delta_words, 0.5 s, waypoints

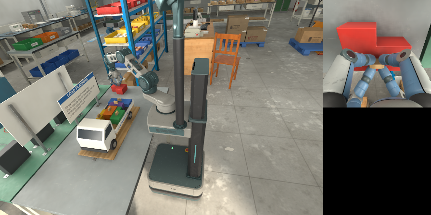R -491 768 1432, 4 99 15, -49 -11 87, 16, tips 0 -18 155, 18 0 155, 0 17 156, -17 0 156. Base. Camera 848, -5 61 79, 100 8 0

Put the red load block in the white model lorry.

R right 4 up 91 near 37 tipnear 7 ccw 7 tipleft 2 close 15t500517490i471500481m500469479r530500480 B500500500
